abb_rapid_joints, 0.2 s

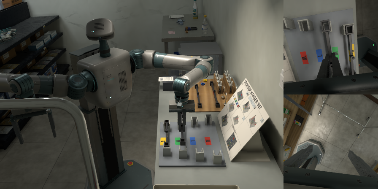R joints 61 124 -42 128 -63 97 -135, 221 -567 283, 0 0 -100, -54 -84 0, 128. L joints 89 24 -86 107 90 -94 31, 548 49 113, -1 0 -100, -79 -61 0, 9. Torso joints 690. Base. Camera 1255 -946 974, -62 63 -47, 74 67 -8
T_ROB_R: MoveAbsJ [60.5,124.4,-41.9,128.0,-63.2,97.3,-135.3], vmax, fine, tool0;
T_ROB_R: g_MoveTo 128.0;
T_ROB_L: MoveAbsJ [88.9,23.6,-85.7,107.1,90.3,-94.1,31.1], vmax, fine, tool0;
T_ROB_L: g_MoveTo 8.8;
Set_torso [689.6];
Set_base [0.0,0.0,0.0];

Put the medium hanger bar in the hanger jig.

T_ROB_R: MoveAbsJ [60.6,124.4,-42.0,127.9,-63.2,97.3,-135.4], vmax, fine, tool0;
T_ROB_L: MoveAbsJ [88.4,23.5,-85.9,107.1,89.6,-93.6,30.9], vmax, fine, tool0;
T_ROB_L: g_MoveTo 0.0;
Set_base [0.0,-0.1,0.0];
